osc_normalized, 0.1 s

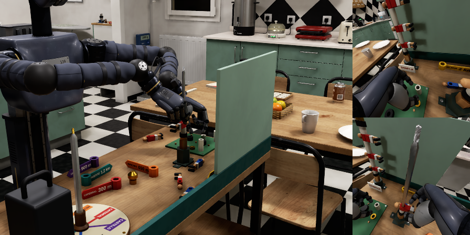R 594 119 168, -4 42 -91, 100 2 -3, 14, tips 15 27 124, 15 67 125, 7 44 68, -10 40 61, -22 40 55. L 570 266 83, 26 -30 -92, -75 -66 0, 17, tips 15 -25 124, 15 -70 126, 6 -43 74, -10 -40 66, -21 -39 59. Base. Camera 1373 -966 600, -56 77 -30, 81 59 0

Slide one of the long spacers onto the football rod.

[-0.012, -0.131, 0.047, 0.000, -0.001, -0.022, 0.66, 0.000, 0.000, 0.000, 0.000, 0.000, 0.000, 0.000, 0.001, 0.006, 0.000, 0.000, 0.000, 0.000, 0.002, 0.008, 0.000, 0.000, 0.000, 0.000, 0.000, 0.000, 0.64, 0.000, 0.000, 0.000, 0.000, 0.000, 0.000, 0.000, 0.000, 0.000, 0.000, 0.000, 0.000, 0.000, 0.000, 0.000, 0.000, 0.000, 0.000]
